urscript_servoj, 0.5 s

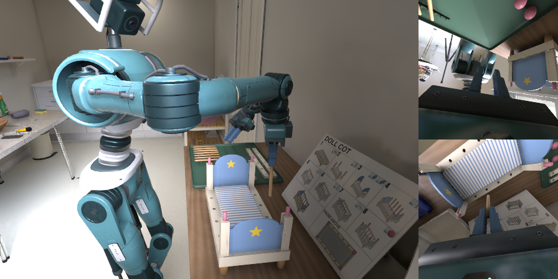R joints 95 44 -94 94 -86 82 -123, 509 -189 1064, 6 11 -99, 12 99 12, 8. L joints 72 46 -88 76 -56 97 -120, 404 215 975, -59 -45 -67, 56 -83 7, 22. Torso joints 483. Base. Camera 360 -794 1352, -4 94 -35, 100 4 0
servoj([1.6502, 0.7609, -1.6425, 1.6373, -1.4934, 1.4249, -2.1432]) # right
rq_move(235) # right
servoj([1.2513, 0.8106, -1.5286, 1.3272, -0.9712, 1.6882, -2.0929]) # left
rq_move(203) # left
set_torso([0.483])
set_base([0.000, 0.000, 0.0000])

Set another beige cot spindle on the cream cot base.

servoj([1.5974, 0.7230, -1.7579, 1.4755, -1.5287, 1.4058, -2.2603]) # right
rq_move(254) # right
servoj([1.2375, 1.0392, -1.6534, 1.6154, -1.2925, 1.5296, -2.3036]) # left
set_torso([0.478])
set_base([0.000, 0.000, 0.0001])
